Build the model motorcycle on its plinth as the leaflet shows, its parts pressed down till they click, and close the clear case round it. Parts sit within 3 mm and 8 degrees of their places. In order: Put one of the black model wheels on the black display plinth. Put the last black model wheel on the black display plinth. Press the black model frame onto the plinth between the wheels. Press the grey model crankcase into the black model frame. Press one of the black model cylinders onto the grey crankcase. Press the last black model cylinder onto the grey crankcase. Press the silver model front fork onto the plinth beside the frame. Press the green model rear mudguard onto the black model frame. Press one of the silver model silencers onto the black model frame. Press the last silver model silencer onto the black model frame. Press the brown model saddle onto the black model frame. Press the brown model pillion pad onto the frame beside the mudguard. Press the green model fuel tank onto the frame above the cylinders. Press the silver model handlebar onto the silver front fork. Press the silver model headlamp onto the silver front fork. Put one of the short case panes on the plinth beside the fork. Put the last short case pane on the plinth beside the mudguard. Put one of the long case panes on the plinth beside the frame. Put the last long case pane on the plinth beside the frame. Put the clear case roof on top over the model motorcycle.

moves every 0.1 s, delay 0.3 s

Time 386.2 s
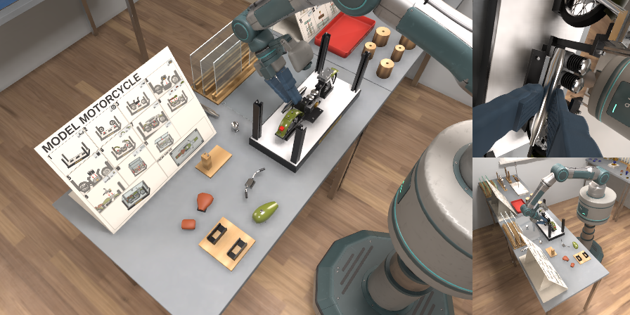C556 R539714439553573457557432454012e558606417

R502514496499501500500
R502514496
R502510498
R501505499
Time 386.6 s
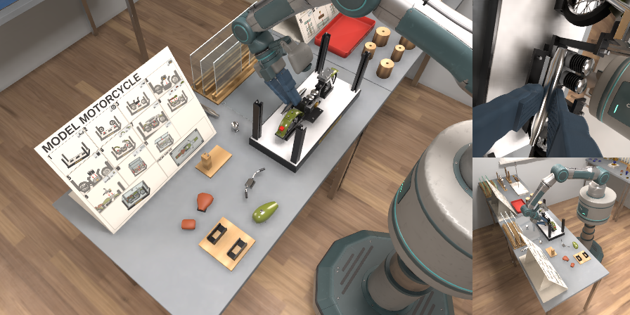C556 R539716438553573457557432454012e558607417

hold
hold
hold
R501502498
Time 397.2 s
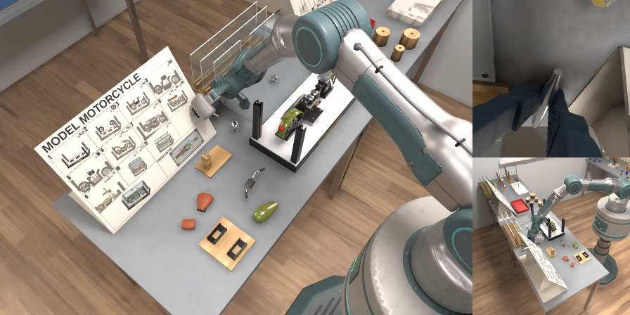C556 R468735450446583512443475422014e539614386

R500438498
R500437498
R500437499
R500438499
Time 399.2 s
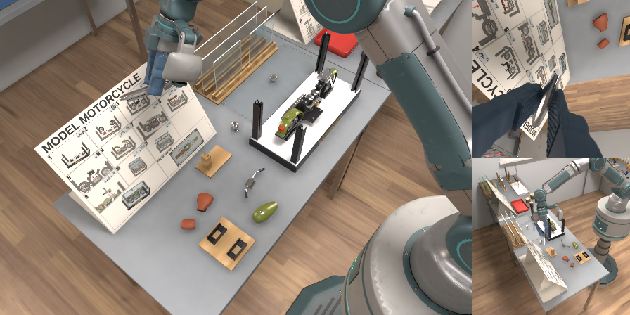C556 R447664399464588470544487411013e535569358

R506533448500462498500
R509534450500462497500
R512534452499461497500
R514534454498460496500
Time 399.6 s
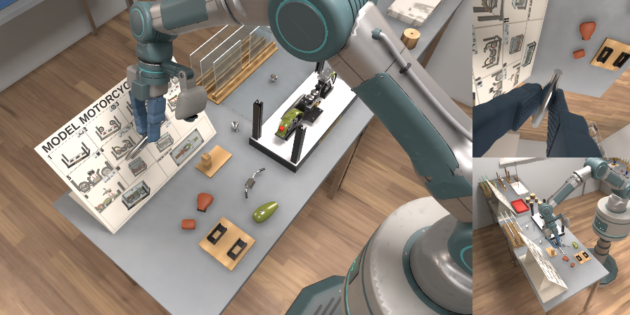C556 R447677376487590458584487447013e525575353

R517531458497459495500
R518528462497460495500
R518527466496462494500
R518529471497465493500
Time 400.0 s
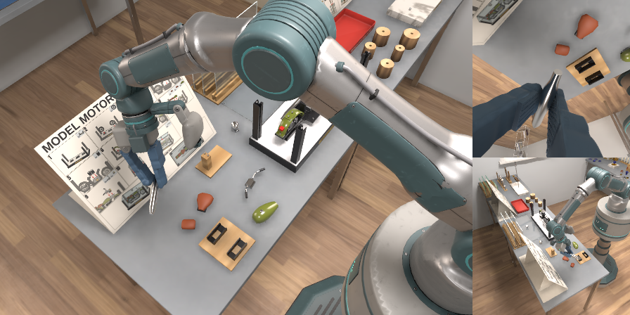C556 R452693355518589457598482503013e513585345

R513536480498474495500
R509542489499484497500
R506547495499492499500
R503546498
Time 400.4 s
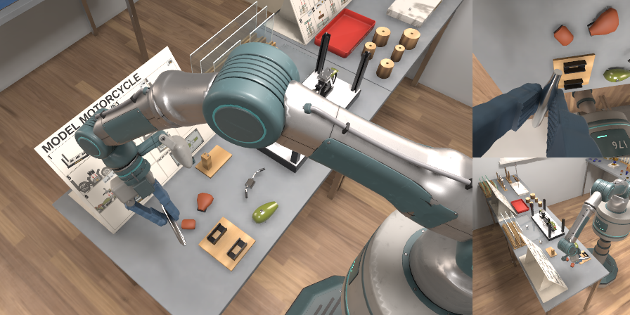C556 R458706342546584471580475554014e503596335

R502538500
R501527500
R501514500
hold
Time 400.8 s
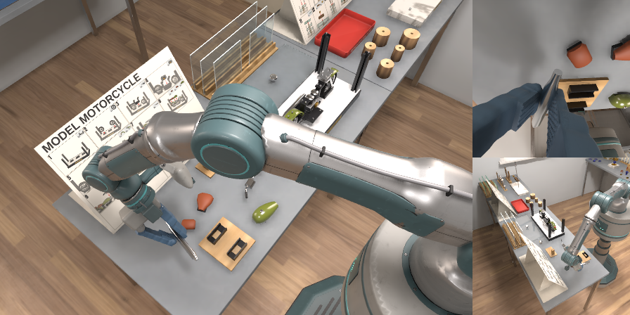C556 R460726340551582475573474563013e497611332

hold
hold
hold
hold
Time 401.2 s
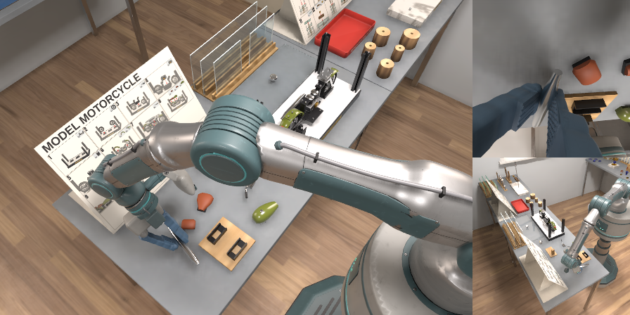C556 R460732340550583475574474562013e496617333

R502503500
R502508500500499500500
R502510501
R501508500
R501505500
hold
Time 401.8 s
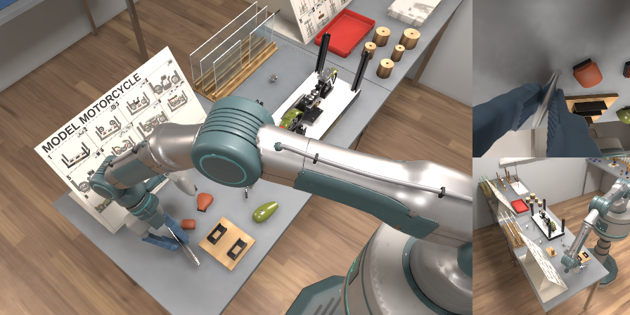C556 R460734340550583476573474563013e496619333

hold
R502500500499500500515
R502500500500500500510
hold
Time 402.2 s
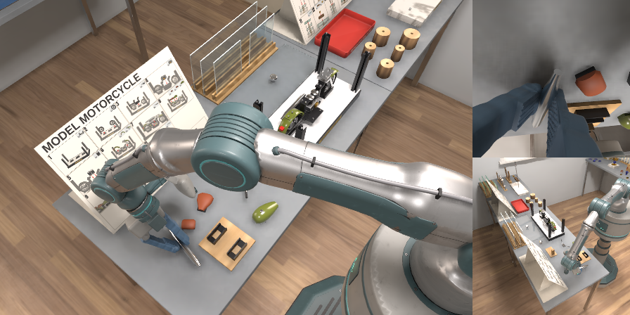C556 R460736340551583476573474563013e496621333

R501501499
hold
hold
R501501500
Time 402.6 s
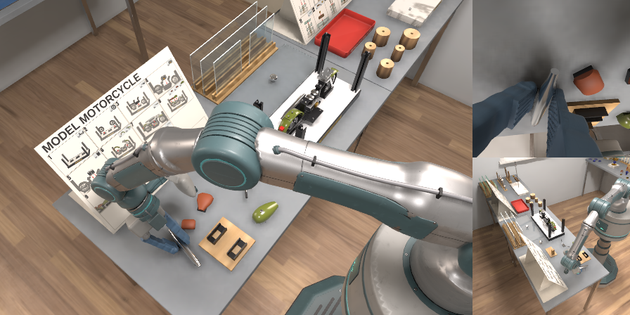C556 R460736340551583476573474563021e496621333

R502500501
R500494502
R495487504
R495483504501500500511
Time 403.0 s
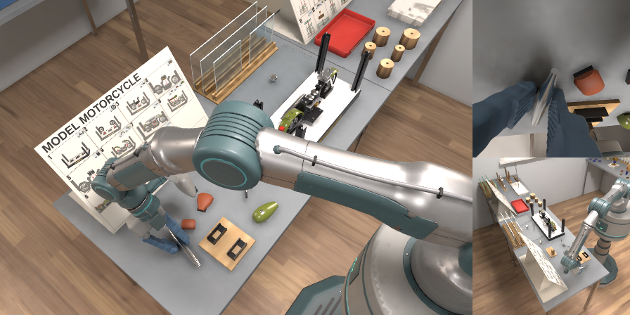C556 R460736340550583476573474563021e496621333

R499486501503499499500
R503488496509496497500
R505487490518493495500
R504485486525490496500
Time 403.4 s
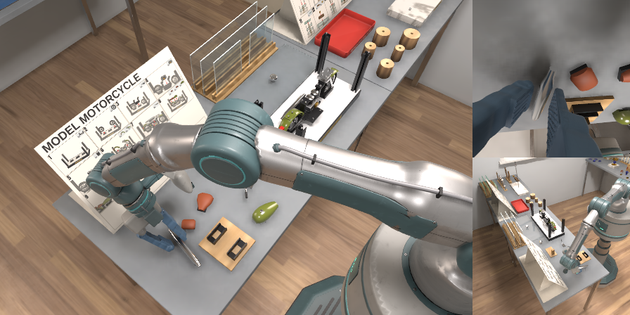C556 R458732342551583476573474563024e496619333

R501485485529488498500
R498486486528488501500
R494489486525488504500
R493494489519490504500
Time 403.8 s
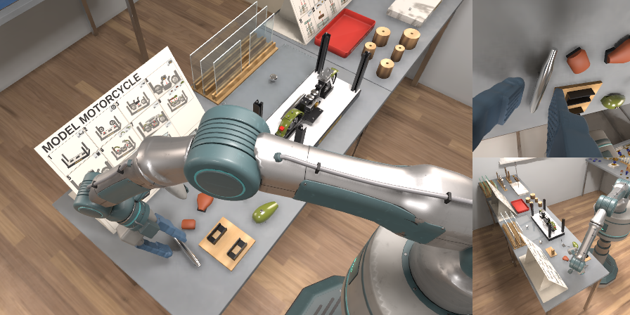C556 R459727338556583500566455561035e494612322

R496503494510494502500
R500506499504498501500
hold
hold
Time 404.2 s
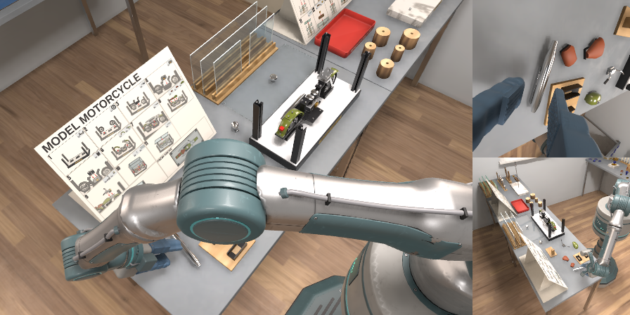C556 R457723332550577538559437551035e493607305

hold
R501499500
R503504502500500500484
R508511507
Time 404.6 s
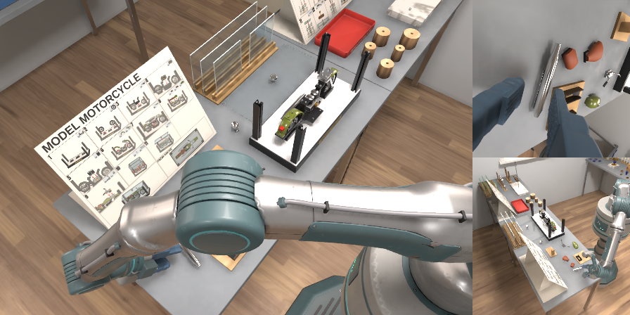C556 R457725332549576542558435549035e493609303

R512517510
R515520511
R513517510
R509511507
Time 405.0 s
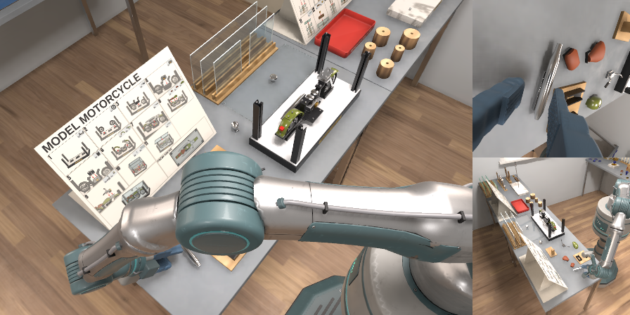C556 R458727333549576542558435549034e492610304

R505507503499500500482
hold
hold
hold
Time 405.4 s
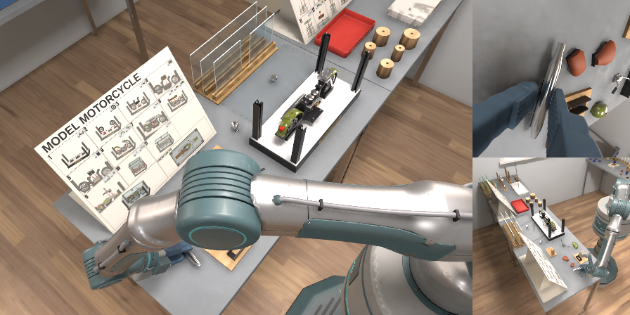C556 R462734337549576542558435549018e492613306

hold
hold
R502488500499501501500
R505474500499504501500
R515461501496516501500
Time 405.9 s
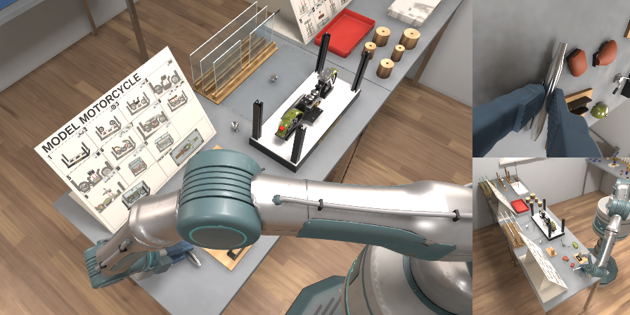C556 R463735337549576542558435550010e492613306

R525460501492530501500
R530466502489539502500
R531475502488543503500
R528479503489545504500
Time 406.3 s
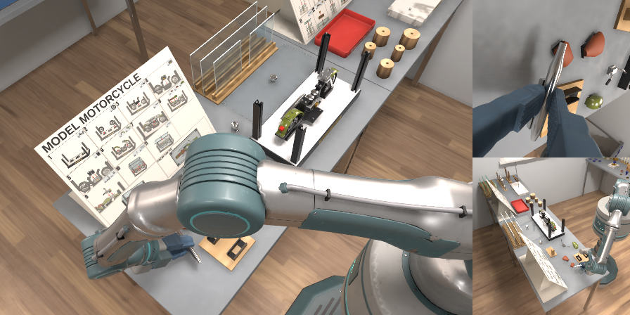C556 R465726337552578535564437545010e494604309

R522479504490545504500
R515478506491545504500
R510478508492545504500
R506479512493545503500
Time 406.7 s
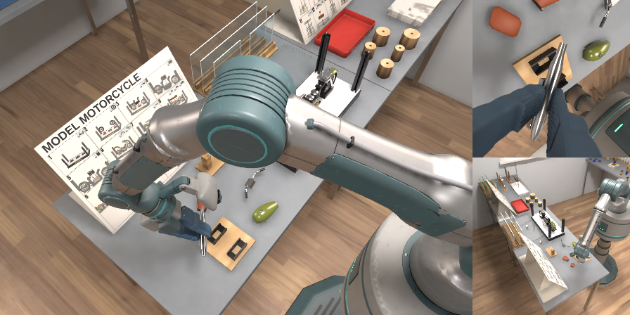C556 R477715338555583489584446509010e502590327

R503479516493544503500
R501479522493543502500
R500479527494543502500
R500480531495543501500
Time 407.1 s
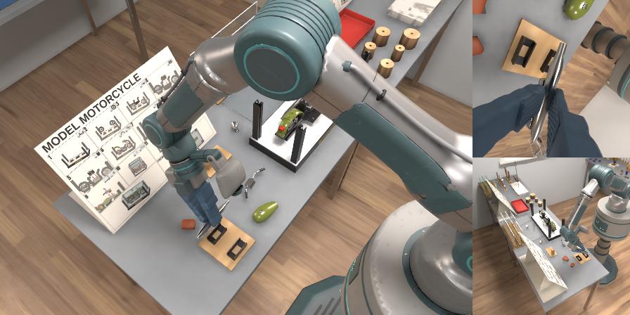C556 R482706342529582451576449460010e515580344

R501481535495542500500
R504481539495541500500
R507481542495540500500
R511481545495540500500
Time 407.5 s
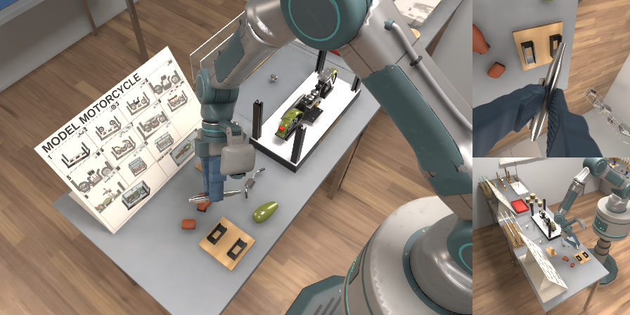C556 R482698353489577438539446426010e530572356

R515482546495540499500
R521482548495540498500
R526483550495539498500
R531484551494538499500
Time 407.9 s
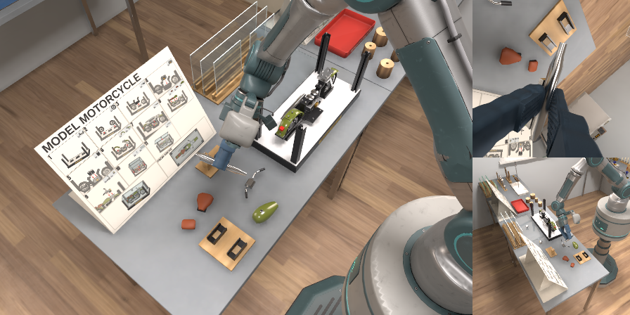C556 R484690372454573449491439421010e546565363

R534487549494538499500
R539494546494539499500
R544500542494538499500
R550508537494536498500
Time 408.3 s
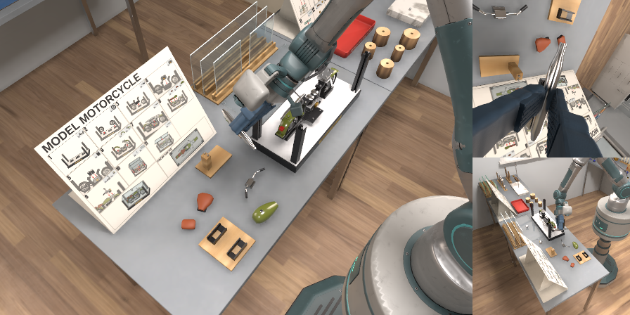C556 R495683394433570476449433446010e561558364

R553514532494534498500
R554519528494533499500
R554521526494532499500
R552525524494531500500
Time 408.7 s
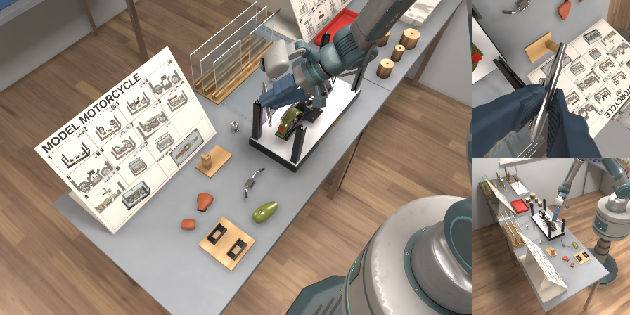C556 R514683413429570508430430488010e573554365

R548531521494528500500
R536538516496521500500
R523542510498514500500
R511538505500507500500
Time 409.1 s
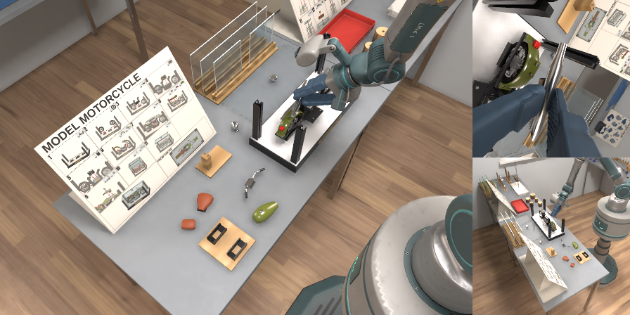C556 R538692425439572533434431529010e582558371

R503529501
R500516498500500499500
hold
hold
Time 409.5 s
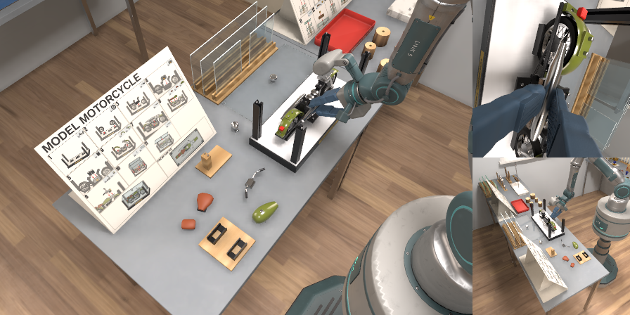C556 R549709431446573543444431547010e586570382

hold
hold
R500499499
hold
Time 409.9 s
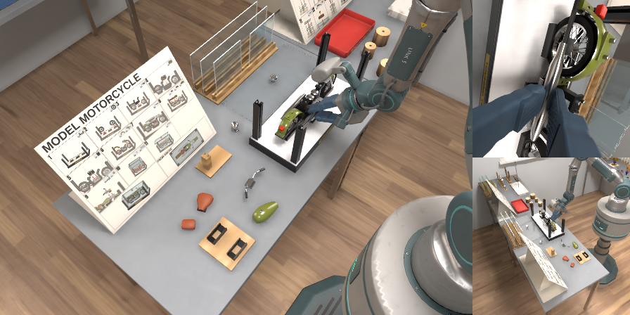C556 R550714431447573543443432547010e585574384

R499499498
hold
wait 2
R501502505501500500500
R501506510502500500500
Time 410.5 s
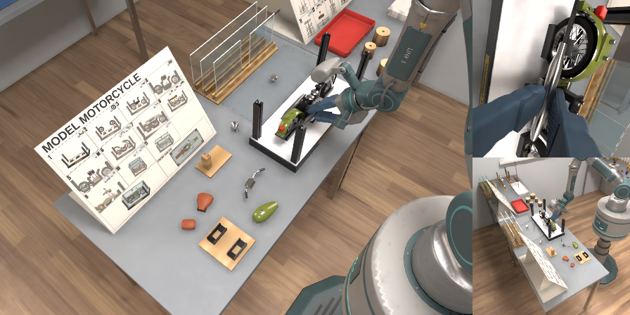C556 R549714431447573543443432547010e585574385

R501510508
R501511502
R501510499
R500507498
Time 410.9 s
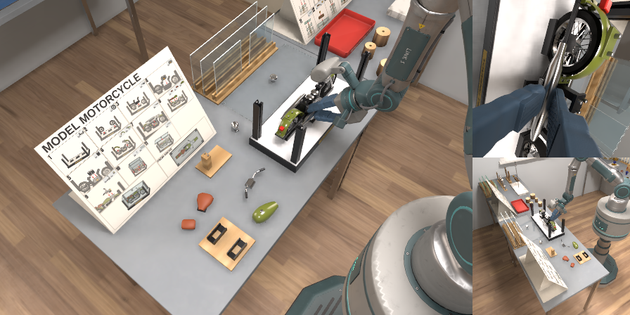C556 R549715433447573543443432546010e585576386

R500504498
hold
hold
R499499499
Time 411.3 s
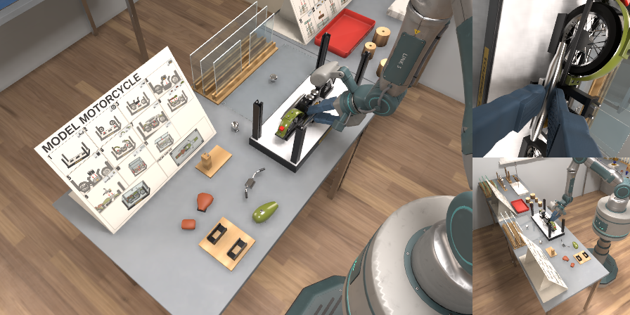C556 R550719434447572545444431545010e586580388

R499494499
hold
R500496498
hold
R501498498
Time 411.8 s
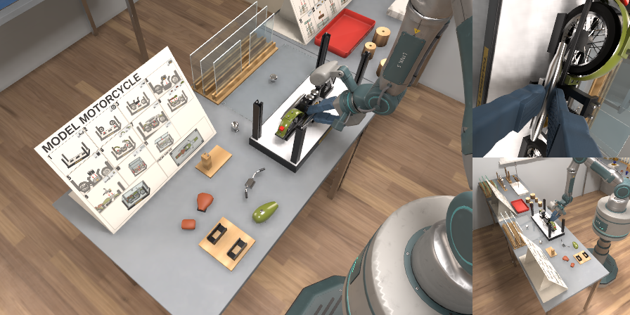C556 R549718434447573544443431546010e585579388

hold
R499499496
R498500495500501500500
R498503495
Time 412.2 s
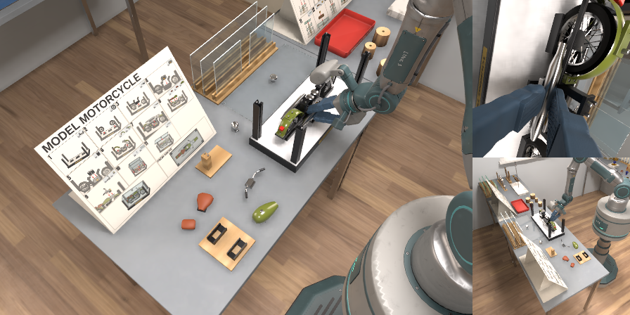C556 R550718434447573544443431546010e585578387

R499506497
R500504499
hold
hold
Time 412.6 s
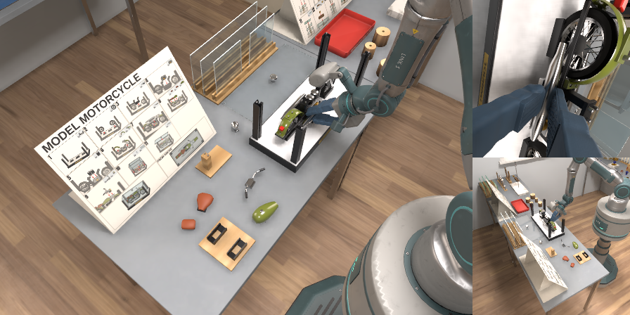C556 R549719433448573544444431546010e585579388

R500501500
R500500501
hold
R500500501
hold
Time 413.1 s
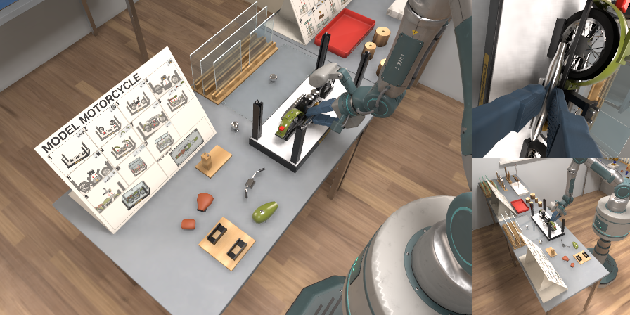C556 R549719433448573544444431546010e584579388

hold
R499500500
R498500499
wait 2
R498500499
hold
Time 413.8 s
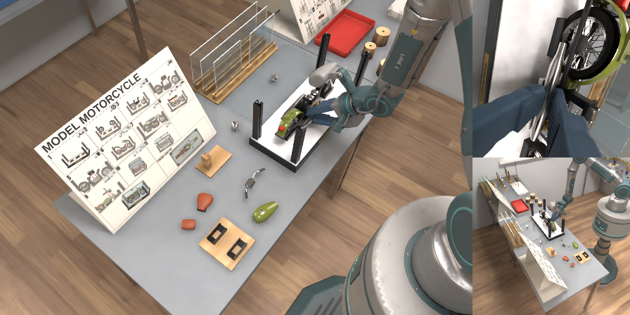C556 R549719433448573544444432546010e584579388

hold
R499500498
R500500497
R500500496
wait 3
R502500499
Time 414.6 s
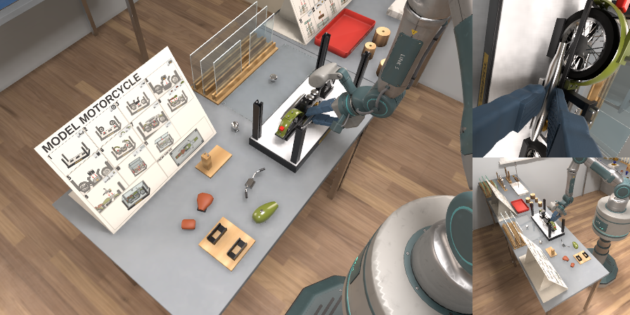C556 R549719433448573545444431546010e584579388

R503500500
hold
hold
hold
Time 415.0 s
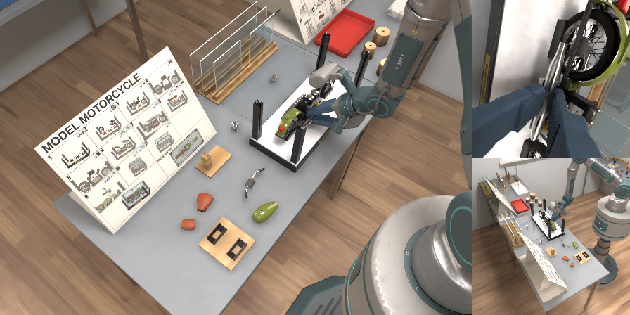C556 R549719432448573544444431546010e585579388

R501503500
R500508499
R500506499
hold
hold
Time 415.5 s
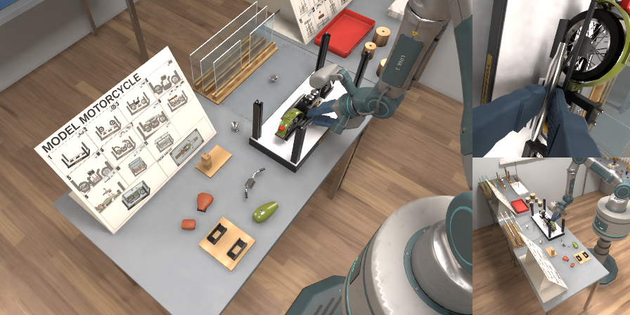C556 R549720432447572544444431546010e585580388

R500503499
R500500499
R500499499
R500498499
R500498499500500500500
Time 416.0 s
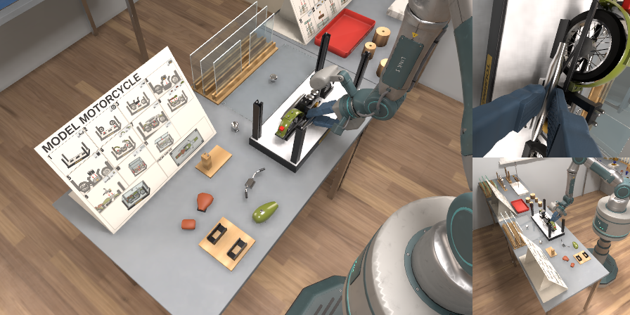C556 R549720432447572545444431545010e585581389

R500497499
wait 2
R500498499
R500499499500500500514
R500499499500500500512
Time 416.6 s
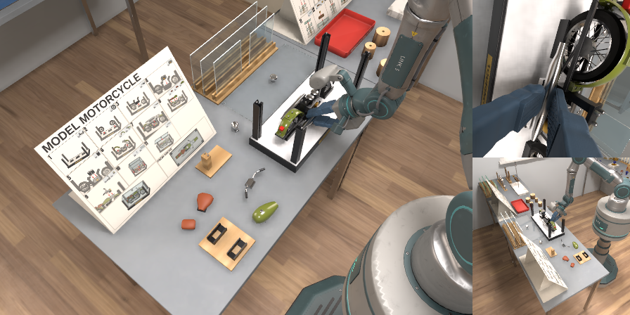C556 R549720432447573544444431546010e585580389

hold
hold
hold
R500497498
R501494498
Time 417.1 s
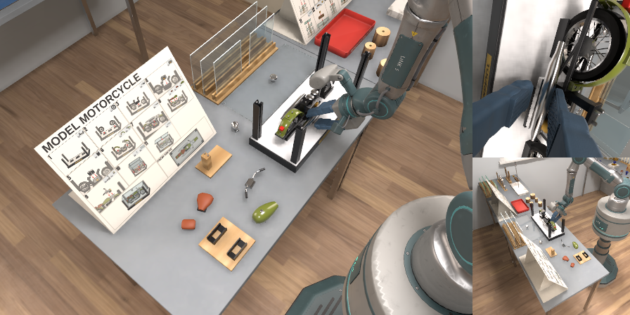C556 R549720433447572544444431546024e585580389

R504488496
R507480493
R506467494
R502456496
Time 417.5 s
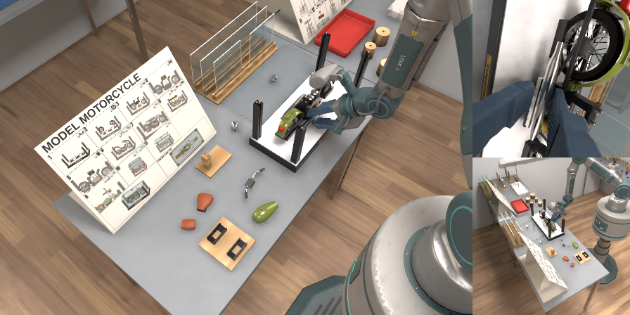C556 R549720432447573544444431546022e585580388

R497447497499499500500
R491443495499497500540
R480445489497493501540
R468451483495490501540
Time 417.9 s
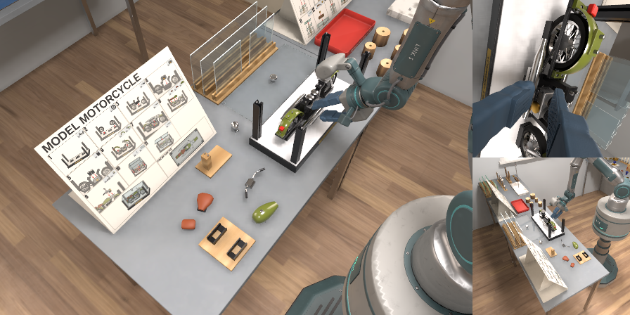C556 R551707430447573544444431546022e587568380

R459462477493487501540
R453471473492484501527
R450479469491483500500
R449486465491482498500
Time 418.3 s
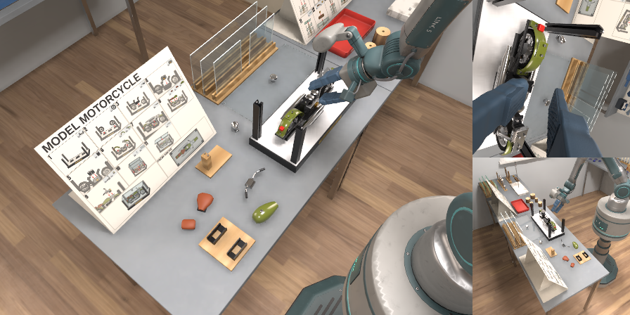C556 R543684426443574536440433544041e585551363

R451495460491480496500
R454505458491480495500
R457515457492480493500
R460521457494480491500
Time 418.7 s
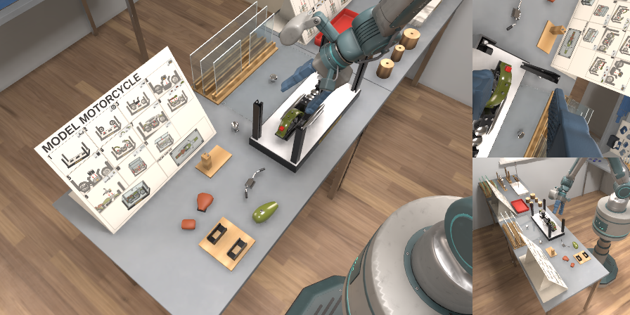C556 R522675413439578513430439536068e577546354

R464528458496480489500
R468534460498481489500
R469537464501482488500
R469538467504483488500
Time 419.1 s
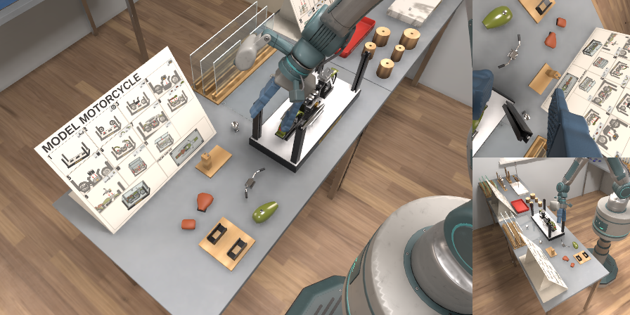C556 R504680396449585487415451520068e563549355

R467538469508483489500
R465537471510483490500
R462532473512483491500
R461529476514485493500
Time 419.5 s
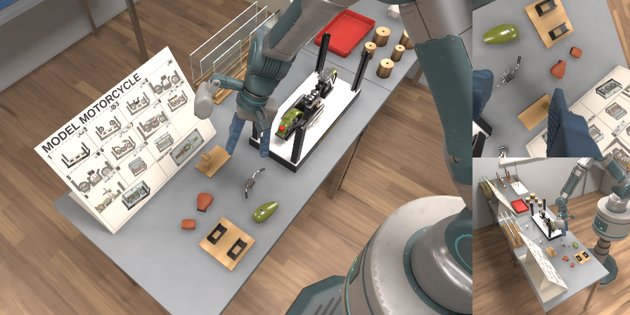C556 R490696381470593477405469495068e545559355

R466531481512488496500
R476534487509491499500
R488532494505495500500
R497526498
